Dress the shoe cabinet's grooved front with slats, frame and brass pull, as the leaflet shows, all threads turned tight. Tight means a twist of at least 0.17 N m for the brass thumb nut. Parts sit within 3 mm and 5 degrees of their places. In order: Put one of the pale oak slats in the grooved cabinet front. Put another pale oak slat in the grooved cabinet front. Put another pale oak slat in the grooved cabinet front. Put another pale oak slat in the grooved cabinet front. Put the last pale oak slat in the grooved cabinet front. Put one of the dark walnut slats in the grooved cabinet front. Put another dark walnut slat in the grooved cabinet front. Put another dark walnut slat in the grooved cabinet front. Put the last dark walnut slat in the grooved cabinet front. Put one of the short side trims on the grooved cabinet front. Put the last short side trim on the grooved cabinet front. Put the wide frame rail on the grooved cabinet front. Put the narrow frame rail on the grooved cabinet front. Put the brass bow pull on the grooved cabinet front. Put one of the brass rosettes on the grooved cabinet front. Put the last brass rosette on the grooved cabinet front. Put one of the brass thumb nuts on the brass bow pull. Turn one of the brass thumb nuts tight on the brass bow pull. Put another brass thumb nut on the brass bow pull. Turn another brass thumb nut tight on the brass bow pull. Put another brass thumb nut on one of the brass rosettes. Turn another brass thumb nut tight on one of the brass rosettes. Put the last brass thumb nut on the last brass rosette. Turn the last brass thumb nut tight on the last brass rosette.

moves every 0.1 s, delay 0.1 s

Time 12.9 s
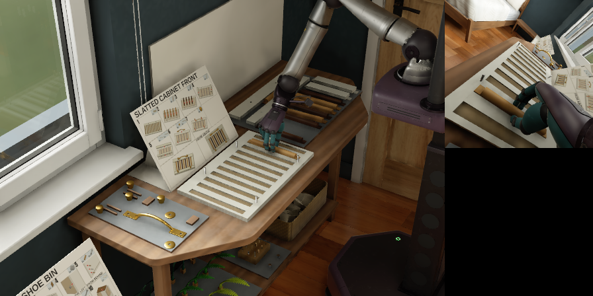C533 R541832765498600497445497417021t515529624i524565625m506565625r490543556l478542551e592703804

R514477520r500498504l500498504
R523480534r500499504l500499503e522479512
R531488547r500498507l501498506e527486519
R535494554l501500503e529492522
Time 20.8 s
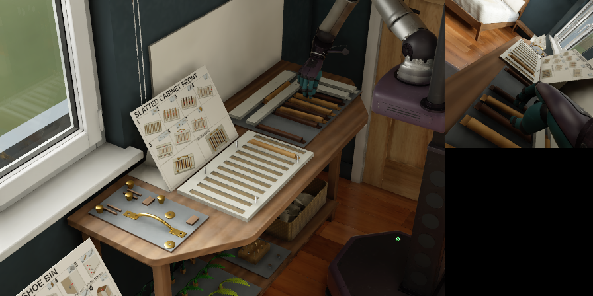C533 R583816836498600497444496418022t515528625i524565625m506565625r490540566l478539560e620693821

R523511550e506533517
R518526538e498540514
R511536523
R505536510
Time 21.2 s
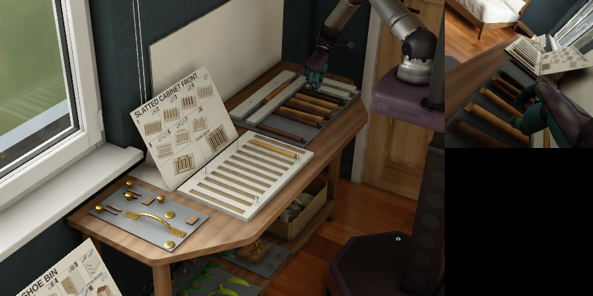C533 R590820852498600496444496417022t515528625i524565625m506565625r490540566l478539560e621705826

R502527503
R501514500
R500505500501500500500
hold
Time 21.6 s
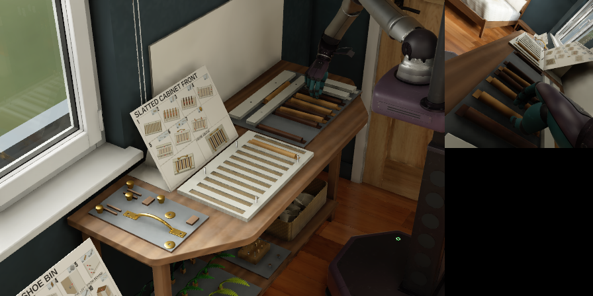C533 R591829854498600496444496417022t515528625i524565625m506565625r490540566l478539560e620711827

hold
hold
R500505498
R500510498501500500500
R500515498
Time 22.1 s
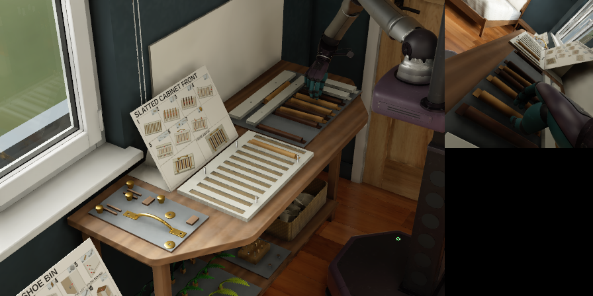C533 R590831854498600497444496417022t515528625i524565625m506565625r490540566l478539560e620712827

R500514499
R500510499
R500505499
hold
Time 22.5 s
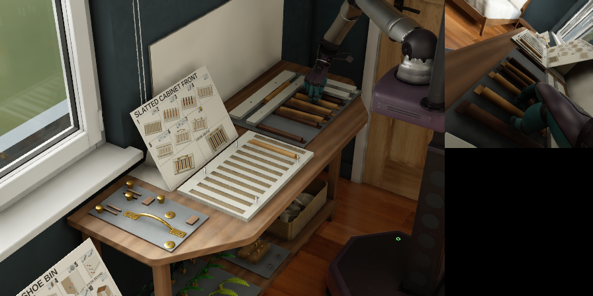C533 R590835854498600497444497417022t515528625i524565625m506565625r490540566l478539560e619715828

Rt500506500i500496500m500496500
hold
Rt500506500i500495500m500496500
Rt500502499i500499500m499500500
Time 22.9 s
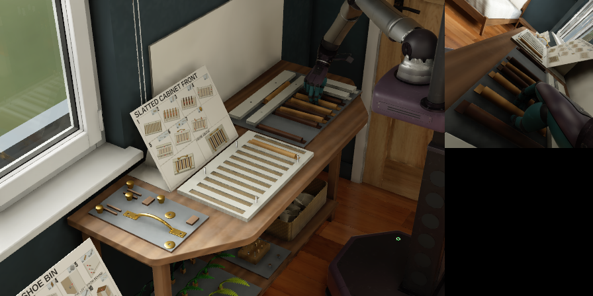C533 R590835854498600498444497417017t515531625i524563626m506563625r490540566l478539560e619715828

Rt500507498i499498499m500498499r500500499l501501499
Rt501510496i499496498m500496498r500500497l501500497
R501498499t501510497l501501497
R501488499r500500497
R499478497r500500497l501500497
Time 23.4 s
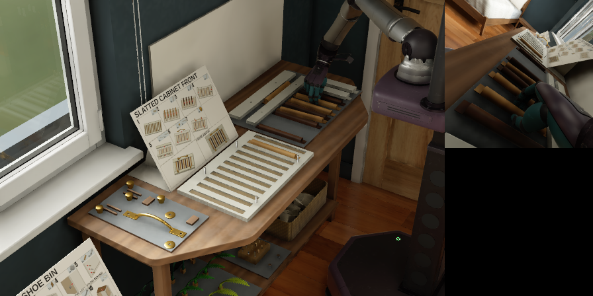C533 R590834854498600497444497417016t515532624i524563625m506563625r490540563l479540557e619715828

R493468486l500500498
R485467472r500500497l500500498e493461486
R476475457r500501497l500500498e488463483
R470487447e484470481
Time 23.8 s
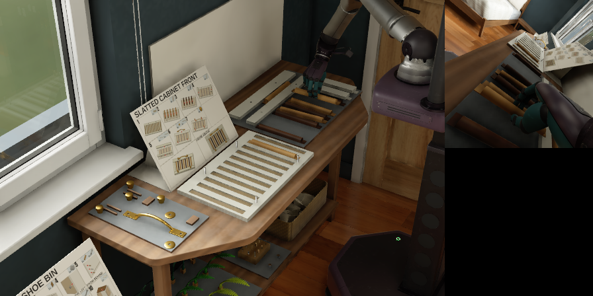C533 R586824847498600498444497417016t515532624i524563625m507563625r490540560l479540554e617703824

R467495442r500501497l500501498e481477481
R466499440e480482481
R467499440e480484481
R467499440r500501499l500501499e480487481
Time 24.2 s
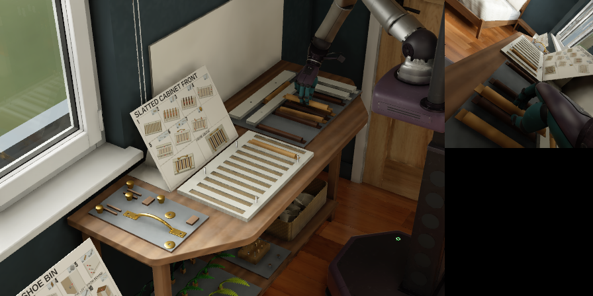C533 R575824827498600498444497417016t515532624i524563625m507563625r490541557l478541552e611696817

R467499440e480489480
R467499440e480491480
R467499440r500501499l500501499e480493480
R467499440e480494480
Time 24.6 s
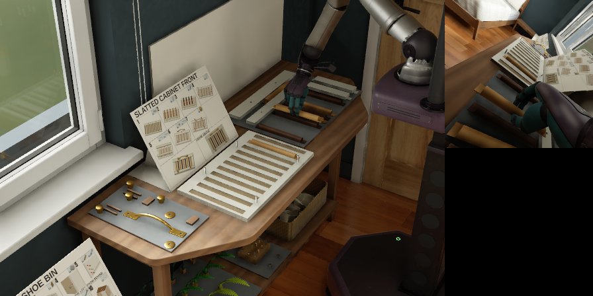C533 R562823805498600498444497417016t515532624i524563625m507563625r490542556l478542551e604692810

R467500440e479497480
R467500440e479499480
R467499441e479500479
R467499441e479501478
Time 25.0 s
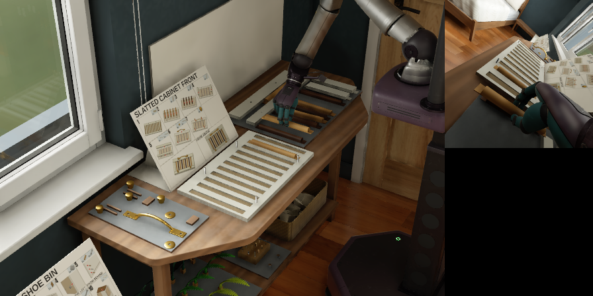C533 R552824787498600498444497417016t515532624i524563625m507563625r490542556l478542551e597692804

R467499441e478502476
R467499440e477504475
R467499440e477505473
R467500441e477507472
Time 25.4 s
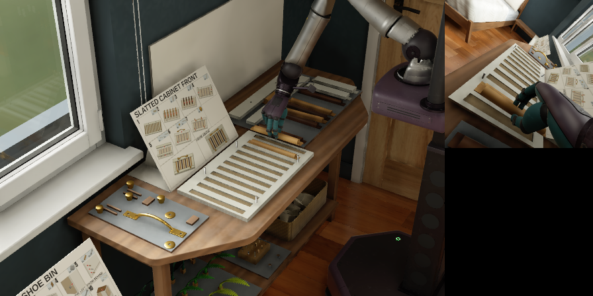C533 R541824768498600498444497417016t515532624i524563625m507563625r490542556l478542551e590692795

R468504443e477511472
R471509448
R480517463
R489521478
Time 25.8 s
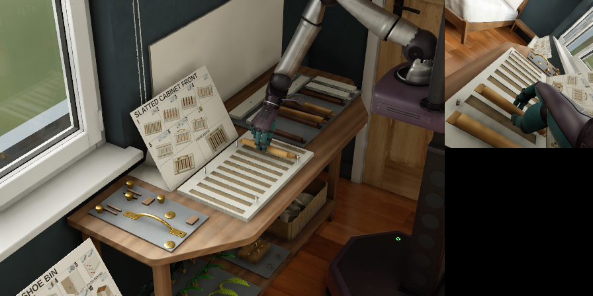C533 R530828749499600498444497417016t515532624i524563625m507563625r490542556l478542551e582697786

R496517492
hold
hold
hold
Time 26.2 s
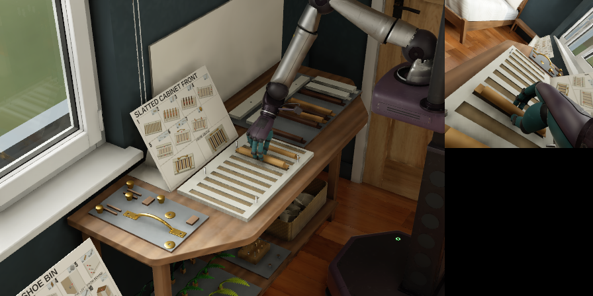C533 R529831748498600498444497417016t515532624i524563625m507563625r490542556l478542551e580701786

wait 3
R502499501
R503499501
hold
R502499501
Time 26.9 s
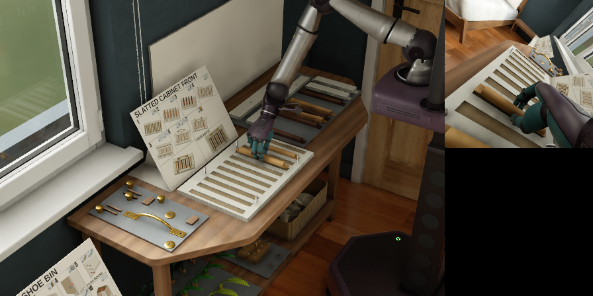C533 R530831748498600498444497417016t515532624i524563625m507563625r490542556l478542551e580701786

hold
hold
R501501500500500501500
R500503500501499502500
R501506500
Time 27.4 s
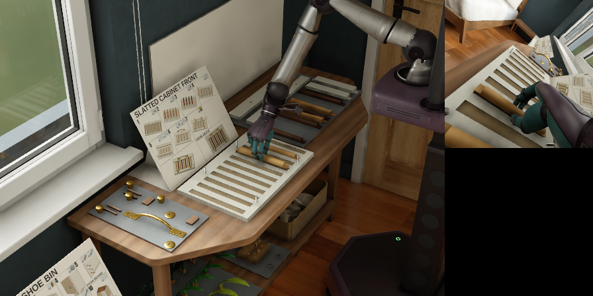C533 R530832748497600498444497417016t515532624i524563625m507563625r490542556l478542551e580702787

R501506500t500508498m499495498r499501500
R501505500
R501502500
hold
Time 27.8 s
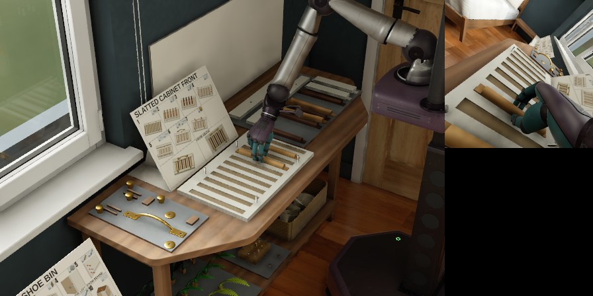C533 R529833748497600499445497417016t515532624i524563625m506563625r490543556l478542551e580703787

hold
R501500500t500504499i500498500m500498499
R501499500t501500500i500499500m500499500
Rt500498500i500502500m500502500
R502497500
